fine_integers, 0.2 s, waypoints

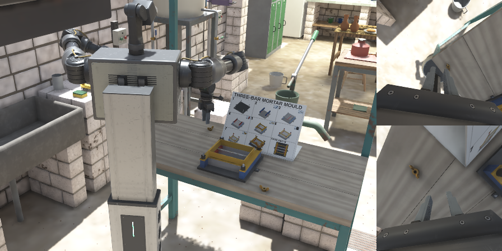R 556 -271 967, -1 0 -100, -87 -49 1, 36. L 399 199 1074, 0 0 -100, 31 -95 0, 20. Base. Camera -1524 -359 1933, 90 8 -43, 10 -100 1
55649,-27094,96664,27029,-15910,-68,3595,39931,19921,107378,-31012,-4935,-20,1974,0,0,0

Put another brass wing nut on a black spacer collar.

60750,-28269,95296,28151,-13977,20,3595,39888,19869,107403,-31013,-4935,-16,1974,-9,0,1
